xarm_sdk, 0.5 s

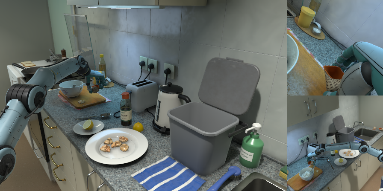R 448 966 100, 4 17 -98, 50 85 17, 52, tips 18 19 148, 25 89 149, 5 88 149, -15 82 145, -33 104 130. Camera 751 -386 599, 1 93 -38, 100 -1 0
arm.set_servo_cartesian([448.3, 965.7, 100.3, 170.2, -3.2, 150.2])
arm.set_gripper_position(387)
arm.move_thumb(18.1, 18.6, 147.8)
arm.move_index(24.9, 89.2, 149.0)
arm.move_middle(4.8, 87.7, 149.3)
arm.move_ring(-14.5, 82.5, 144.6)
arm.move_little(-32.5, 104.0, 129.7)

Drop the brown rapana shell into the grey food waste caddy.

arm.set_servo_cartesian([462.8, 939.3, 126.0, 170.3, -3.2, 149.7])
arm.set_gripper_position(276)
arm.move_thumb(18.0, 26.7, 147.2)
arm.move_index(24.7, 83.8, 148.2)
arm.move_middle(4.9, 84.9, 148.7)
arm.move_ring(-14.5, 82.4, 144.7)
arm.move_little(-32.5, 104.1, 129.7)
